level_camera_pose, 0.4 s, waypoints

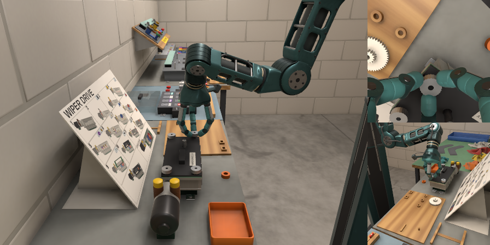R 28 367 793, 0 100 -1, 12 -1 -99, 19, tips 0 -16 152, 16 9 152, -16 9 152. Base. Camera 1329, -1 39 92, 100 2 0
R507592448500600499512499401019t500500500i500500500m500500500 B500500500

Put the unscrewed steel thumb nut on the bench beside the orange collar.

R509590448500600499514499401005t500516492i480488488m520488488
